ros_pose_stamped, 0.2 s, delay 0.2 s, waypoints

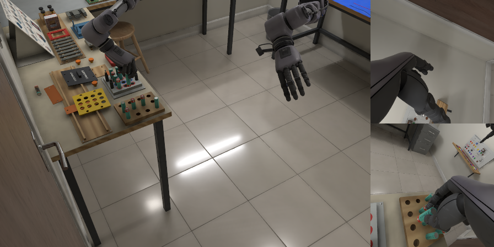R 343 -330 959, 0 0 -100, -9 100 0, 11, tips 15 34 124, 22 59 125, 5 60 125, -12 42 57, -28 40 51. L 480 332 1126, 34 53 -78, -92 2 -39, 96, tips 15 12 123, 26 -105 124, 5 -106 125, -16 -106 122, -40 -102 103. Base. Camera 1366 306 1778, -68 -25 -69, -33 94 -2
right_pose: {position: {x: 0.3427, y: -0.3304, z: 0.9588}, orientation: {x: -0.044, y: 0.999, z: 0.000, w: 0.001}}
right_gripper: {position: 0.0110}
right_thumb: {thumb_x: 0.0151, thumb_y: 0.0337, thumb_z: 0.1241}
right_index: {index_x: 0.0215, index_y: 0.0591, index_z: 0.1254}
right_middle: {middle_x: 0.0050, middle_y: 0.0603, middle_z: 0.1248}
right_ring: {ring_x: -0.0117, ring_y: 0.0418, ring_z: 0.0565}
right_little: {little_x: -0.0277, little_y: 0.0400, little_z: 0.0512}
left_pose: {position: {x: 0.4804, y: 0.3323, z: 1.1262}, orientation: {x: -0.697, y: 0.635, z: 0.055, w: 0.327}}
left_gripper: {position: 0.0960}
left_thumb: {thumb_x: 0.0150, thumb_y: 0.0120, thumb_z: 0.1231}
left_index: {index_x: 0.0259, index_y: -0.1054, index_z: 0.1244}
left_middle: {middle_x: 0.0050, middle_y: -0.1062, middle_z: 0.1253}
left_ring: {ring_x: -0.0161, ring_y: -0.1063, ring_z: 0.1217}
left_little: {little_x: -0.0397, little_y: -0.1020, little_z: 0.1032}
base: {forward: 0.0000, left: 0.0000, turn_left: 0.000}

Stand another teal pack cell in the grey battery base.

right_pose: {position: {x: 0.2675, y: -0.3980, z: 0.9571}, orientation: {x: -0.044, y: 0.999, z: 0.005, w: -0.007}}
right_gripper: {position: 0.0000}
right_thumb: {thumb_x: 0.0161, thumb_y: 0.0432, thumb_z: 0.1212}
right_index: {index_x: 0.0215, index_y: 0.0540, index_z: 0.1237}
right_middle: {middle_x: 0.0050, middle_y: 0.0563, middle_z: 0.1231}
right_ring: {ring_x: -0.0114, ring_y: 0.0409, ring_z: 0.0573}
right_little: {little_x: -0.0273, little_y: 0.0391, little_z: 0.0522}
left_pose: {position: {x: 0.4805, y: 0.3324, z: 1.1264}, orientation: {x: -0.697, y: 0.636, z: 0.057, w: 0.326}}
base: {forward: 0.0001, left: 0.0001, turn_left: 0.000}
